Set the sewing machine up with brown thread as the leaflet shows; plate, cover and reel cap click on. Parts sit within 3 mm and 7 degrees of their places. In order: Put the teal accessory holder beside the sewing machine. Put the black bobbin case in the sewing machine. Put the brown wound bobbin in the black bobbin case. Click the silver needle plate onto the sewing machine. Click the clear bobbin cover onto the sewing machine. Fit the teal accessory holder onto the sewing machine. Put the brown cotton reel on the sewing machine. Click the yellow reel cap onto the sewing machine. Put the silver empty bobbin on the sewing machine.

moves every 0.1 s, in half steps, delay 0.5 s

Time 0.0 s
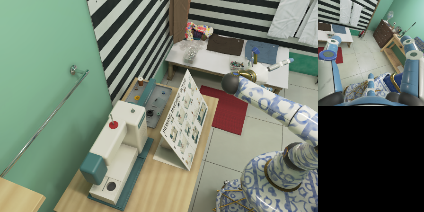C550 R610660426578526557558504419142t500418647i571541647m429541647e616639331

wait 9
R498500501500498500500
R488496507502490499500t500506500i495497500m505497500
R471494515505480496500t500512500i490494500m510494500
R452490525511466494500t500511500i490494500m510494500
R433488532514454491500t500509499i491495499m509495499
R425484533514448491500t500506500i491495500m509495500
R422486532514446491500t500505500i490495500m510495500e522504479
R417486525515444488500t500506500i490494500m510494500
R411488514514444486500t500507500i490494500m510494500
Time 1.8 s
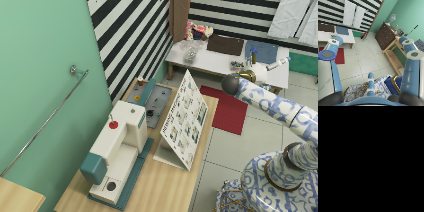C550 R605659428572524565566504425130t500427647i563536647m437536647e618639330

R407488503514444486500t500508500i490494500m510494500
R404488496514444486500t500508500i496498500m504498500
R401490486511444485500t500508500i496498500m504498500e520506480
R398492479511444483500t500508500i497498500m503498500e516506481
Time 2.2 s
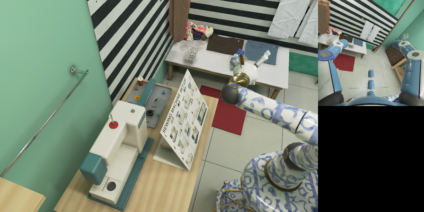C550 R589656436546512588588505453107t500436647i552530647m448530647e621640327

R396492475512444481500t500508500i497498500m503498500e515504488
R398492474512446481500t500506499i488493498m512493498e512500498
R403492475511448483500t500501500i499499500m501499500e509496507
R412492476510454486500t500501500
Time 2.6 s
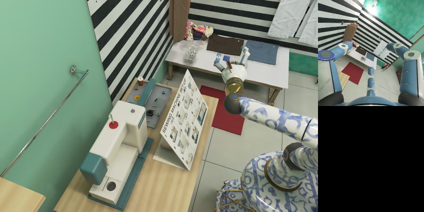C550 R569653437509499600600497491086t500445647i542525647m458525647e626640324

R435494482507466489500
R458496490503478492500
R479498495503488497500
R493498498
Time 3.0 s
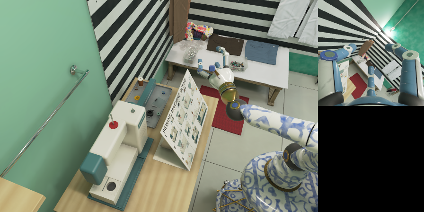C550 R546651431472492596595483527069t500454646i535520646m465520646e627640323

R500498500500498500500
hold
R500500500
hold
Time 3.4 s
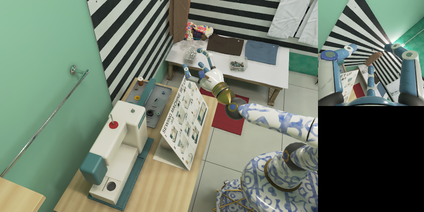C550 R533650428452492587586475545074t500455647i539522647m461522647e628638327

R497500497500498500500
R490498491499494498500
R481498479500488494500
R471498468500482489500e521494509
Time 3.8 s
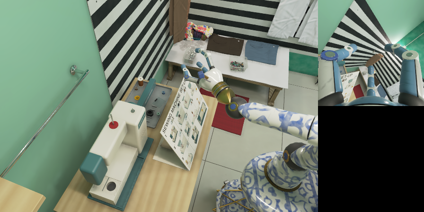C550 R533650428451491587585474546074t500455647i539522647m461522647e629638327

R462500457501474487500e529490519
R453502445502468482500e533488524
R449506432503464480500e535486530
R446512420504458477500e535486536
R444520410506452472500e533486543
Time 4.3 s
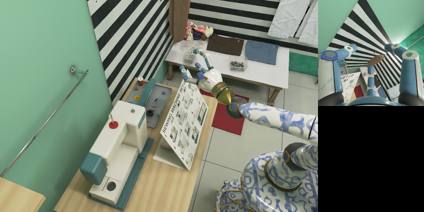C550 R530649424445493583581472551074t500455647i539522647m461522647e631638328

R447530398507448467500e530486551
R449540389511446466500e523486555
R457550380514442463500e514488559
R466562376517440459500
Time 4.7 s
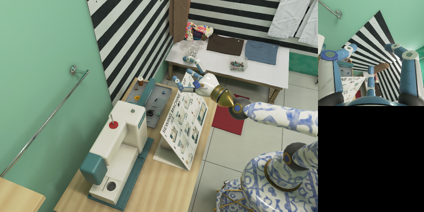C550 R520650411427500569563461567074t500455647i539522647m461522647e638635334

R475574372520440458500
R486582373523438459500
R499590372527438458500
R512596378529438457500e467496542
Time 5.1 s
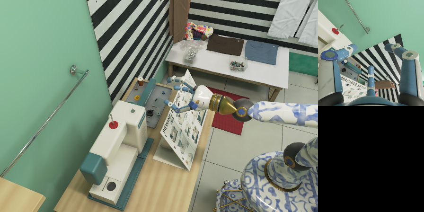C550 R509658389409516539525446580074t500455647i539522647m461522647e642633344

R523598386531440458500e463498538
R534600397534442459500e459500526
R540594414535446463500
R545586427534448466500
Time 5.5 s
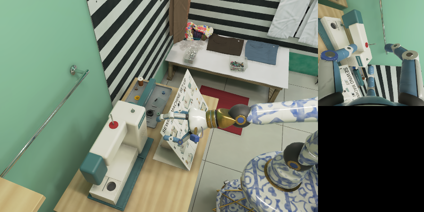C550 R504674362408540504474433570074t500455647i539522647m461522647e640631354

R546578442533454468500
R544570453531458473500
R542558465528464477500e470504488
R537548473525470480500e477504483
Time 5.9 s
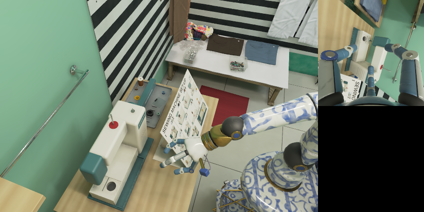C550 R510696338427566483433434533074t500455647i539522647m461522647e632631359

R531536480521476483500
R522526490517482489500
R514516492512488493500
R507510495507494495500
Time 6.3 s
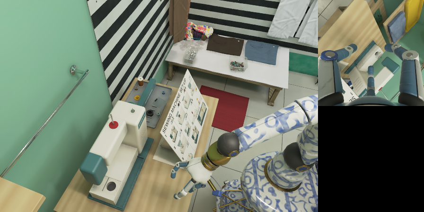C550 R520713327449584481416447494074t500455647i539522647m461522647e625632358

hold
hold
hold
R502496499
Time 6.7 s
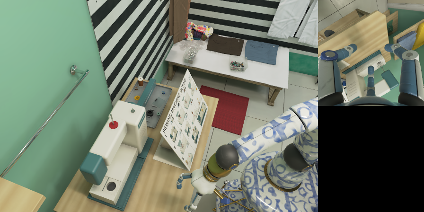C550 R526720323460591486414458473074t500455647i539522647m461522647e622633356

R500486500e503488497
R500472500e501472497
R500458500e502460499
R501446502e505456502
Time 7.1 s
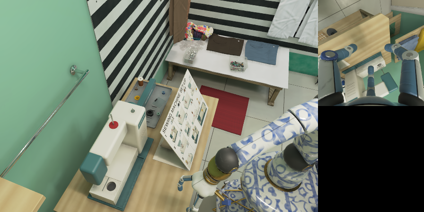C550 R527721323461591487413459471074t500455647i539522647m461522647e621633356

R500450500e503456501
R500456500e500456500
R500458500e500456500
R500456500e500456500
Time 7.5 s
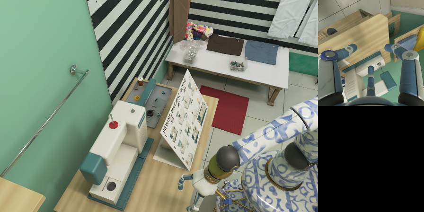C550 R527715323461591487413459471074t500455647i539522647m461522647e622628355

R500456500e500456500
R500458500e500458500
R500464500e497458499
R500480500e496468500
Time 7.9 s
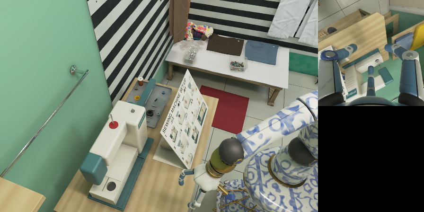C550 R527705323461591487413459471074t500455647i539522647m461522647e622619356

hold
hold
hold
hold
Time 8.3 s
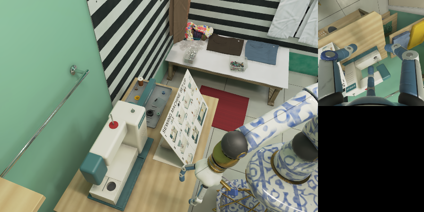C550 R527697323461591487413459471074t500455647i539522647m461522647e622610355

hold
R492494518499504503500
R483486541498508507500
R469478570498516511500
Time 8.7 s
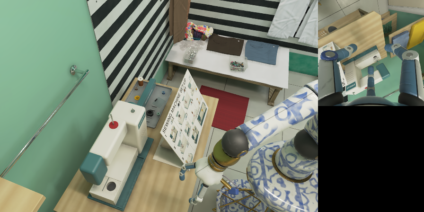C550 R527696323461591487413459471074t500455647i539522647m461522647e622608355

R459474590499522515500
R453472601500524517500
R452470606498524518500
R457472606497526516500
R461478611498526511500
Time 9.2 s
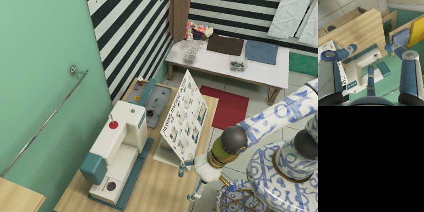C550 R524694328458590488414456475074t500455647i539522647m461522647e623607357

R466482613499526509500
R471486616500526504500
R477490615499526503500
R481494619497524499500
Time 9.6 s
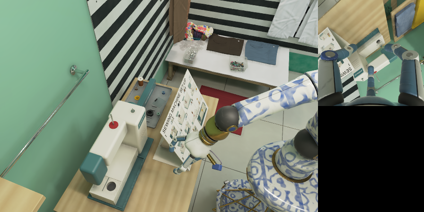C550 R514688350446584495416446490074t500455647i539522647m461522647e623607359

R485500619499524496500
R490502619497524493500
R493504618496524491500
R494506620496524489500
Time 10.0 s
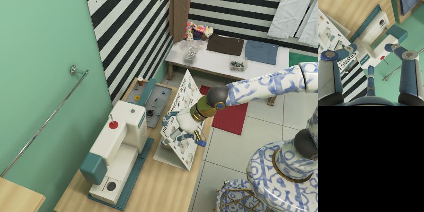C550 R507684374443582504419442507074t500455647i539522647m461522647e619608362

R496510619498522488500
R498510620498522488500
R500510618497522486500
R500510618497524486500
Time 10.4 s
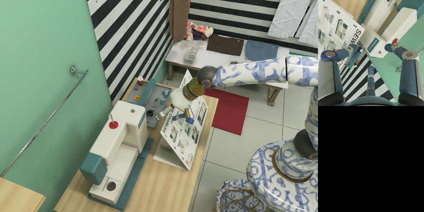C550 R504684400447584511419446522074t500455647i539522647m461522647e610611367

R499510611498522488500
R500508601496518491500
R499506571498512494500
R499504543500508496500
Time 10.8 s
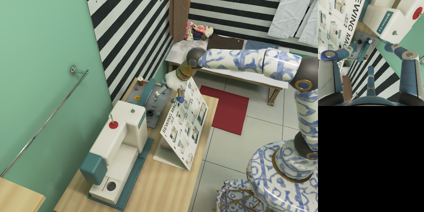C550 R504686425458589517419455537074t500455647i539522647m461522647e597618375

R499500520
R500500506500502500500
hold
hold
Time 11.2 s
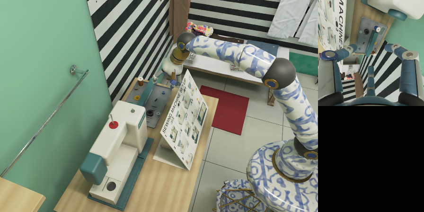C550 R504688448469593519422463550074t500455647i539522647m461522647e587628386

hold
B504496500
B512490500
B520483500
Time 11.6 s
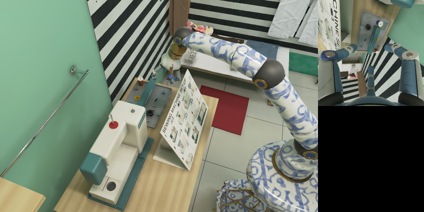C550 R504689452471594519422465552074t500455647i539522647m461522647e585630388

B527477500
B533472500
B537469500
B540467500
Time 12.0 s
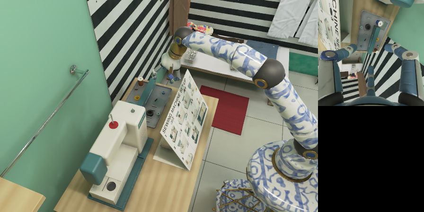C550 R503689454470593520423464552074t500455647i539522647m461522647e584630390

B540466499
B539467499
B535470500
B531474500
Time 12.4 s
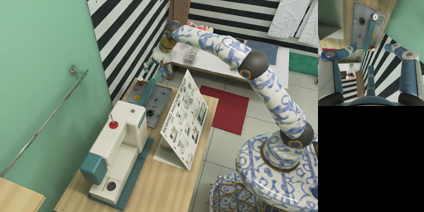C550 R491689467470593520423464552074t500455647i539522647m461522647e572630403

B525479500
B517486500
B508493500
hold
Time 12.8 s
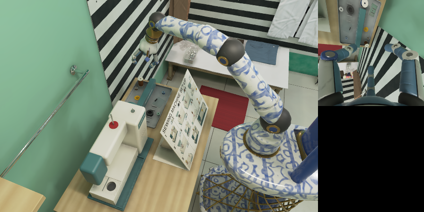C550 R477689483470594520423465552074t500455647i539522647m461522647e558630418

hold
hold
hold
hold
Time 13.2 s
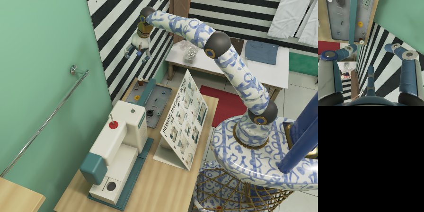C550 R470689490471594519423465552074t500455647i539522647m461522647e551630426

Rt500506500i495498500m505498500
Rt500516502i494497500m506497500
Rt500517501
Rt500527493
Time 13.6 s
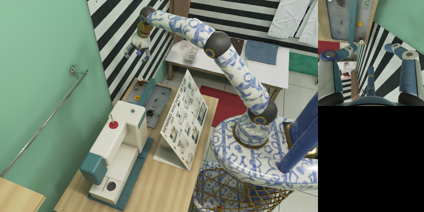C550 R470689490470593520423464552074t500455647i539522647m461522647e551630426

Rt500532483
Rt500530482
Rt500523484
Rt500518487
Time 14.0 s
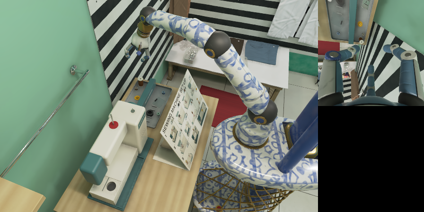C550 R470689490470593520423464552058t500468648i534520647m466520647e551630426

Rt500516487
Rt500515487
Rt500512482
Rt500508487
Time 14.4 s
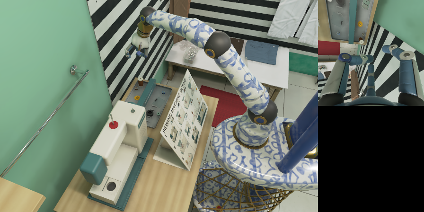C550 R470689490470593520423464552038t500505629i533519647m467519647e551630426

Rt500503494
Rt500492514i505503502m495503502
Rt500464538i517510503m483510503
Rt500423544i530517501m470517501
